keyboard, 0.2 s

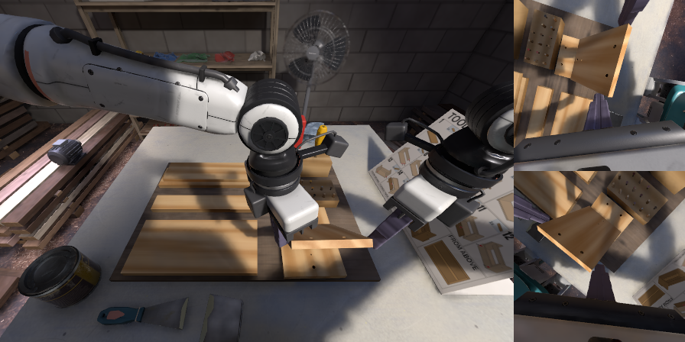R 227 350 183, -14 99 1, 84 11 53, 0. L 49 353 187, 14 99 1, 42 -5 -91, 0. Base. Head 0 43. Camera 527, 0 68 73, 100 0 0

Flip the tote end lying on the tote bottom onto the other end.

R> f28 s8 L> f28 s8
